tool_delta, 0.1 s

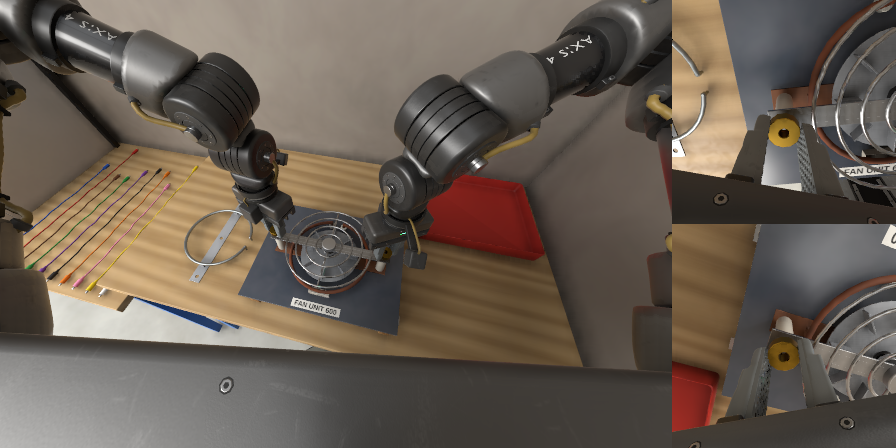R 106 421 224, 0 100 0, -95 0 -30, 25. L -138 422 282, 0 100 0, 84 0 -54, 25. Base. Head 3 55. Camera 584, 0 82 57, 100 0 0

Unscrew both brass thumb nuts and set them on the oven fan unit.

R497497483500500509496 L503498479500500505496 B500500500
